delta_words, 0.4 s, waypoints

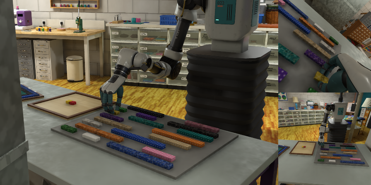R -100 448 1339, -1 100 -1, -63 -2 -77, 19, tips 15 29 124, 24 62 125, 6 62 125, -10 40 66, -22 39 59. Base. Camera 1316, 0 27 96, 100 0 0

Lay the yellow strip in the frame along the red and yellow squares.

R up 14 cw 1 close 15t501509498i500497500m500497499r500500496l501500497 B500500500
